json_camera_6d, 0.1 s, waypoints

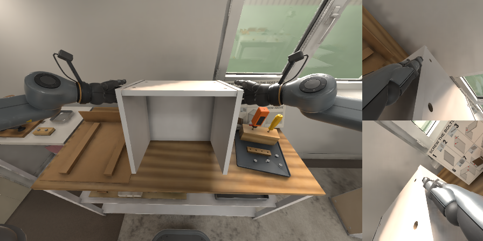R 158 -104 454, -97 -5 24, 25 -10 96, 27, tips 58 103 74, 33 140 98, 6 153 101, -22 143 97. L -169 -107 463, 97 -2 24, 24 11 -96, 26, tips 58 -103 74, 33 -140 99, 6 -152 102, -22 -143 99. Base. Head 1 45. Camera 1397, 0 -71 -70
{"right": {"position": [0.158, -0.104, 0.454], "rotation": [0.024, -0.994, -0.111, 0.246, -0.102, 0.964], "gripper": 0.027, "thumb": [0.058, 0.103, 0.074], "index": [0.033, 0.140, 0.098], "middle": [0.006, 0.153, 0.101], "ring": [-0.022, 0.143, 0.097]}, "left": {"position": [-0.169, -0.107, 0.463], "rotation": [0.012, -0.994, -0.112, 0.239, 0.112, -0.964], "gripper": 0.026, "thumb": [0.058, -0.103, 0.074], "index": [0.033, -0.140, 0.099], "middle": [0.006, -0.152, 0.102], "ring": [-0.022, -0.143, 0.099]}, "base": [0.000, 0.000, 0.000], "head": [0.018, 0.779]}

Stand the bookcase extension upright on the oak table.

{"right": {"position": [0.150, -0.070, 0.423], "rotation": [0.004, -0.997, -0.080, 0.229, -0.077, 0.970], "gripper": 0.012, "thumb": [0.058, 0.103, 0.074], "index": [0.031, 0.134, 0.105], "middle": [0.006, 0.123, 0.124], "ring": [-0.020, 0.132, 0.107]}, "left": {"position": [-0.148, -0.072, 0.431], "rotation": [0.028, -0.994, -0.101, 0.121, 0.104, -0.987], "gripper": 0.011, "thumb": [0.058, -0.103, 0.074], "index": [0.031, -0.132, 0.107], "middle": [0.006, -0.122, 0.124], "ring": [-0.021, -0.136, 0.105]}, "base": [0.000, 0.000, 0.000], "head": [0.018, 0.771]}
